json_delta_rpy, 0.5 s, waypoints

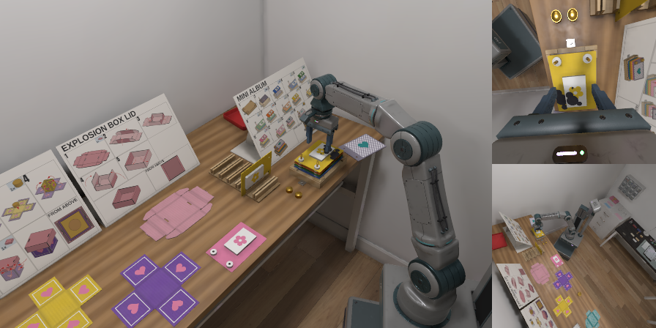R 441 -364 125, 0 0 -100, 89 -45 0, 68. Base. Camera 363 725 924, 24 -74 -63, -96 -27 -5

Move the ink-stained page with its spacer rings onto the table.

{"arm": {"position": {"x": 1.1, "y": 1.0, "z": -46.2}, "rotation": {"roll": 0.0, "pitch": 0.0, "yaw": 0.5}}}
